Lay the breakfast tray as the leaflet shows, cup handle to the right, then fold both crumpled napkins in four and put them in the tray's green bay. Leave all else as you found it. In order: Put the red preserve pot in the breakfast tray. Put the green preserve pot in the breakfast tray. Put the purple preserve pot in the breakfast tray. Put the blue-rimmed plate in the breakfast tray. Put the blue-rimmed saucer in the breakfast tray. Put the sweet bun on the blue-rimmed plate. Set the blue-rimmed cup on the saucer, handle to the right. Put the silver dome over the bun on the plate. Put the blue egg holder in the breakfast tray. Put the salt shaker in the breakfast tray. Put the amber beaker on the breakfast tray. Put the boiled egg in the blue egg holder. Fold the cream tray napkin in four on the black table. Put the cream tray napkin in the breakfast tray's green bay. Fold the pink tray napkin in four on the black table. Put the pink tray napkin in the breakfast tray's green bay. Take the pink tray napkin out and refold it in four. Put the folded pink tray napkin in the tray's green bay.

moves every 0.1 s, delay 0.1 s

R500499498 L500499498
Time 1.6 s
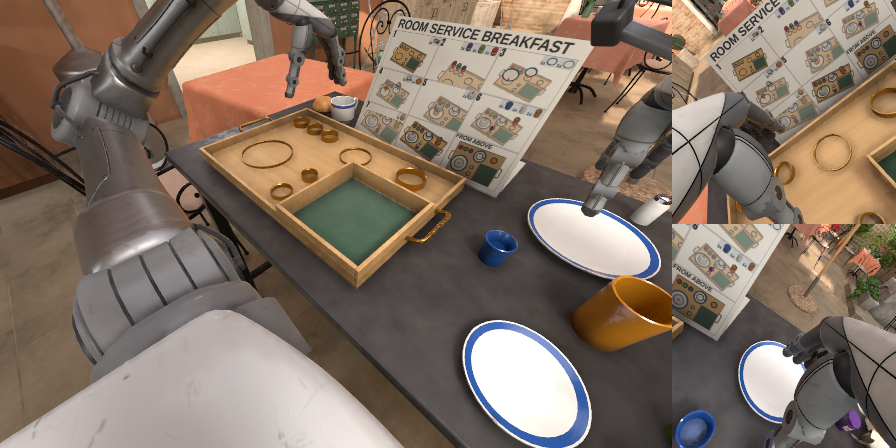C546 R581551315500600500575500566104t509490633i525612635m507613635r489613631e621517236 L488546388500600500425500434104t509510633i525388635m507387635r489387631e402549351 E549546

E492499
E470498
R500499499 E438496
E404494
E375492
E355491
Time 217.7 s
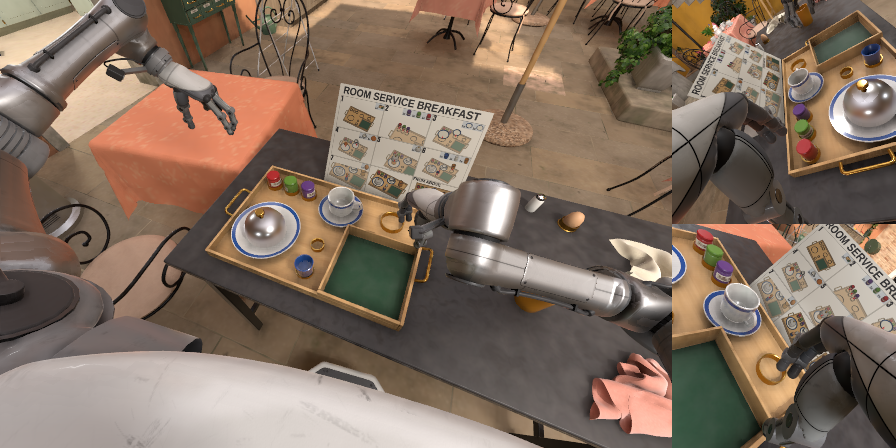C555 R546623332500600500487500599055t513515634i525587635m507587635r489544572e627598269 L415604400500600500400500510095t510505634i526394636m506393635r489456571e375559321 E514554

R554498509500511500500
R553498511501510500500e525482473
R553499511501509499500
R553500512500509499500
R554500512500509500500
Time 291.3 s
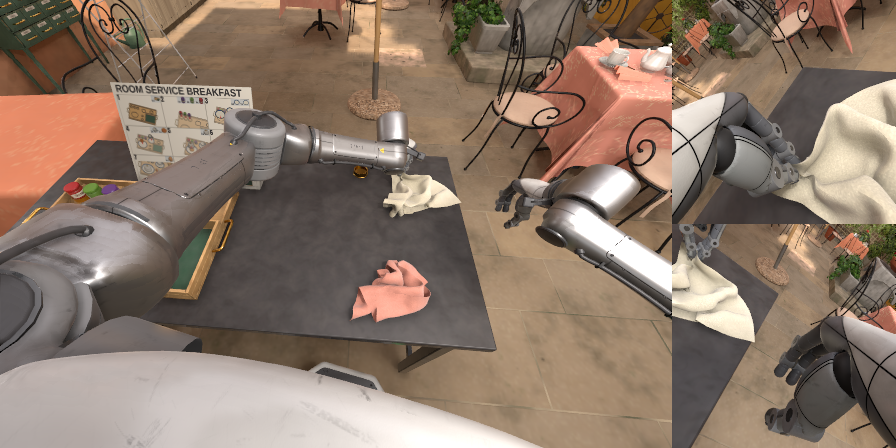C555 R606633348500600500514500599036t514525634i525577635m506577635r489543571e641591243 L550649406499600500436499423000t517457635i525445635m507447635r488454560e459575344 E514554

L497496499500517499500t505460479
L497496499500518499500t505460479i495518491
L497497499499516500500t505460479e506489502
L497497499500512500500t505460479
L498497499500507500500t505461478
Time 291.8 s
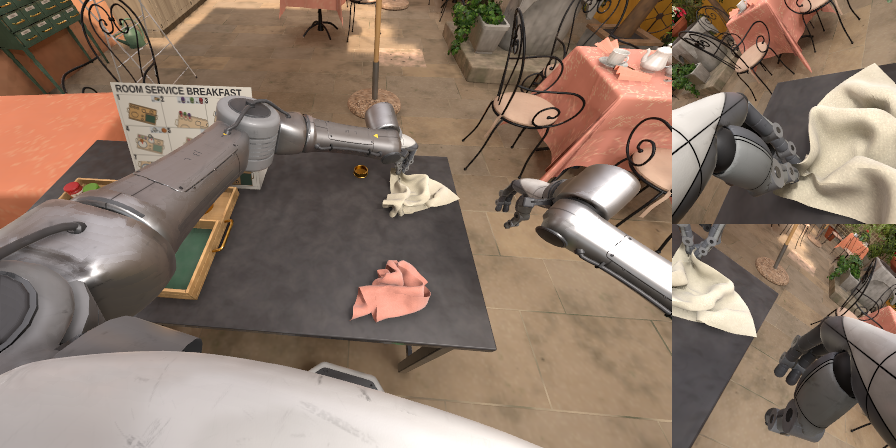C555 R606633348500600500514500599036t514525634i525577635m506577635r489543571e641591243 L550648407500600500418500443000t517456635i527445635m507447635r488454560e458570346 E514554

L498498498500504499500t505461479
Lt505461479
L498499499500500500500t505461479
Lt505461479
L499499498t505461479
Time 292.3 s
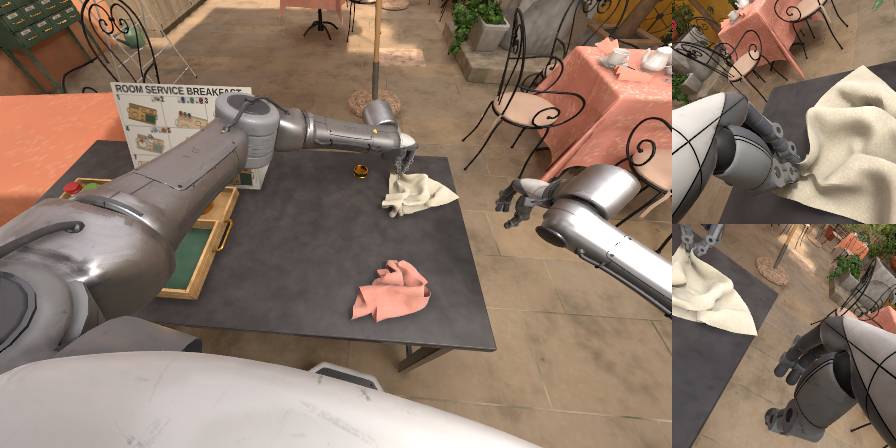C555 R606633348500600500514500599036t514525634i525577635m506577635r489543571e641591243 L550647407500600500417500444000t517456635i527445635m507447635r488454560e458570346 E514554

Lt505461479
Lt505461479
Lt505461479
Lt505461479
Lt505461479
Lt505461479
Lt505461479
Lt505461479
Lt505461479
Lt505461479
Lt505461479
R499499500500501500500 Lt505461479
R498499503500503500500 Lt505461479
R496500506500505500500 Lt505461479
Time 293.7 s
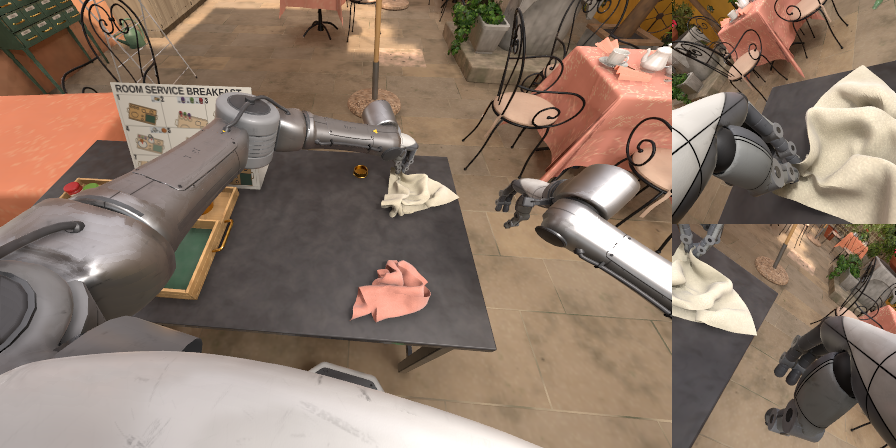C555 R605633349500600500517500599036t514525634i525577635m506577635r489543571e641591244 L550648407500600500417500444000t517456635i527445635m507447635r488454560e458570346 E514554

R494501511500508500500 Lt505461479
R493502517500511500500 Lt505461479
R492503522500514500500 Lt505461479
R490503526500516499500 Lt505461479
R489503527500518499500 Lt505461479
